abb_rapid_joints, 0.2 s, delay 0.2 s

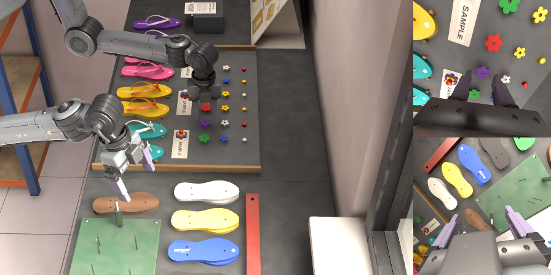R joints 17 -5 -16 97 1 -100 17, 544 -89 1013, 23 8 -97, 1 -100 -8, 94. L joints 9 2 17 85 -16 -94 -55, 473 348 861, 0 0 -100, 81 59 0, 43. Torso joints 561. Base. Camera 1195 -847 2080, -37 62 -69, 87 50 -1
T_ROB_R: MoveAbsJ [17.5,-5.4,-16.5,96.5,0.7,-100.5,16.7], vmax, fine, tool0;
T_ROB_R: g_MoveTo 94.0;
T_ROB_L: MoveAbsJ [9.1,1.7,16.7,85.0,-15.9,-94.4,-55.0], vmax, fine, tool0;
T_ROB_L: g_MoveTo 43.4;
Set_torso [561.2];
Set_base [0.0,0.0,0.0];

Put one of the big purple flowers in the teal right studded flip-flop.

T_ROB_R: MoveAbsJ [17.7,-5.6,-16.4,97.1,0.4,-101.3,17.0], vmax, fine, tool0;
T_ROB_L: MoveAbsJ [9.1,1.6,16.2,86.0,-13.8,-95.3,-56.8], vmax, fine, tool0;
Set_torso [547.8];
Set_base [-0.1,0.0,0.0];
